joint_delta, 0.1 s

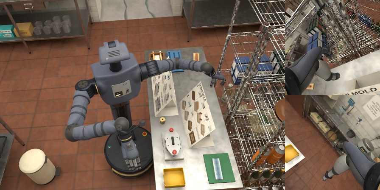R joints 95 26 -67 90 -119 97 -123, 607 -87 488, 0 0 -100, 100 0 0, 96, tips 15 -12 123, 21 106 124, 4 106 125, -13 107 122, -28 104 102. L joints -38 49 69 117 34 -103 52, 235 671 317, -1 0 -100, -17 -99 0, 61, tips 15 -9 125, 24 -84 126, 6 -85 126, -10 -40 66, -21 -39 59. Torso joints 896. Base. Camera 1156 -190 1758, -58 18 -79, 36 93 -5

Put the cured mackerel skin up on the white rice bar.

R500500500501500501501500 L500499501501500500500501t500501500i500500500m500500500r500500500l500500499 B504500429
